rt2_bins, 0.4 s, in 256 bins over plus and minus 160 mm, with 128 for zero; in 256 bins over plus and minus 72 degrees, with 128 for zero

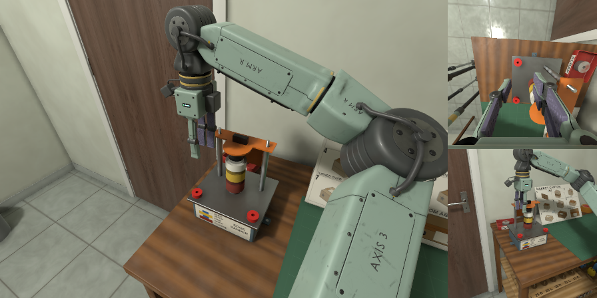R 611 240 254, 1 0 -100, 100 -5 1, 42. Base. Head 22 35. Camera 237 33 544, 76 30 -58, 37 -93 0

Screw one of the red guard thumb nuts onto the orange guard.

0 117 139 57 128 128 131 167 128 128 128 128 128
